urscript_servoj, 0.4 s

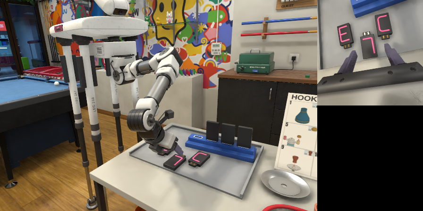R joints -6 107 119 83 77 105 -168, 729 -140 92, -10 65 -75, 98 17 2, 72. Torso joints 593. Base. Camera 1197 -616 477, -71 64 -30, 68 73 -4
servoj([-0.1060, 1.8650, 2.0822, 1.4416, 1.3480, 1.8288, -2.9370])
rq_move(88)
set_torso([0.593])
set_base([0.000, 0.000, 0.0000])

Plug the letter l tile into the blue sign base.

servoj([0.0544, 1.7901, 2.2302, 1.3040, 1.3448, 1.9383, -2.9158])
